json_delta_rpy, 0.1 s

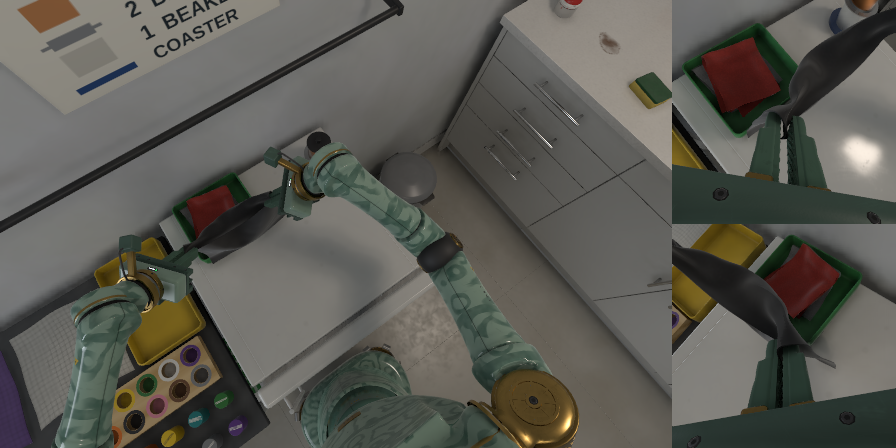R 610 -122 1095, 40 52 -76, 77 -64 -3, 2. L 608 75 1099, 40 -53 -75, -77 -63 3, 8. Base. Camera 307 -72 1795, 25 -18 -95, -58 -82 0

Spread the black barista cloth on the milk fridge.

{"right": {"position": {"x": -6.8, "y": -0.1, "z": -2.7}, "rotation": {"roll": 0.7, "pitch": 1.3, "yaw": -1.7}, "grip": 0.00}, "left": {"position": {"x": -6.3, "y": 0.0, "z": -3.3}, "rotation": {"roll": -0.7, "pitch": 1.3, "yaw": 1.7}, "grip": 0.06}}
